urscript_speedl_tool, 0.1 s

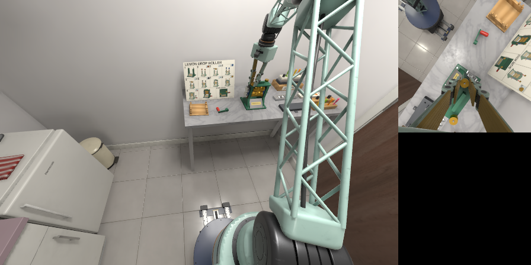R 394 528 932, 0 100 0, -56 0 83, 27. Base. Camera 741, 0 76 65, 100 0 0

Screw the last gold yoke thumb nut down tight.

speedl(in_tool([0.000, 0.000, 0.000, -0.06, 0.01, 1.55]), a=5)
rq_move(235)
set_base([0.000, 0.000, 0.00])
